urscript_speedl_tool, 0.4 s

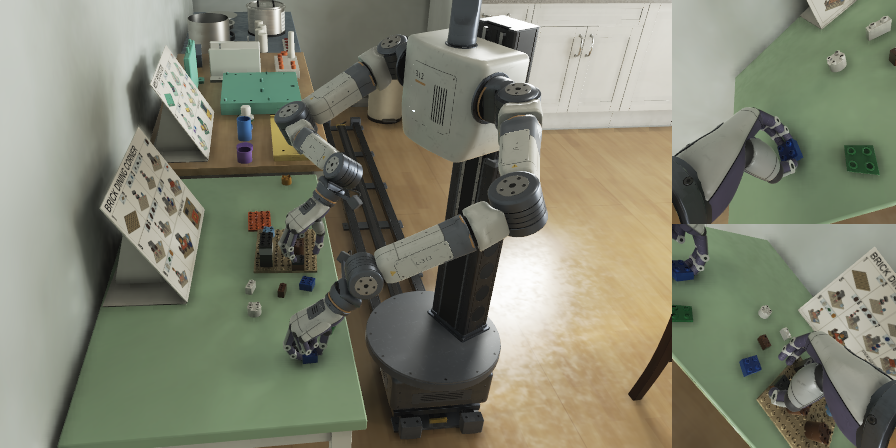R -55 844 1202, 0 100 1, -90 0 -43, 46, tips 15 17 124, 24 78 125, 6 78 125, -10 40 65, -21 39 59. L -35 896 922, 0 100 0, 98 0 17, 26, tips 16 -25 124, 24 -66 125, 6 -66 126, -10 -43 56, -22 -42 50. Base. Camera 918, 1 53 85, 100 -3 0

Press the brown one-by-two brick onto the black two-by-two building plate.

speedl(in_tool([0.022, 0.049, 0.003, 0.02, 0.00, -0.68]), a=5) # right
rq_move(115) # right
set_thumb([0.000, 0.000, 0.000]) # right
set_index([0.000, 0.000, 0.000]) # right
set_middle([0.000, 0.000, 0.000]) # right
set_ring([0.000, 0.000, 0.000]) # right
set_little([0.000, 0.000, 0.000]) # right
speedl(in_tool([0.000, 0.000, 0.000, 0.00, 0.00, 0.00]), a=5) # left
rq_move(226) # left
set_thumb([0.000, 0.000, 0.000]) # left
set_index([0.000, 0.000, 0.000]) # left
set_middle([0.000, 0.000, 0.000]) # left
set_ring([0.000, 0.000, 0.000]) # left
set_little([0.000, 0.000, 0.000]) # left
set_base([0.000, 0.000, 0.000])
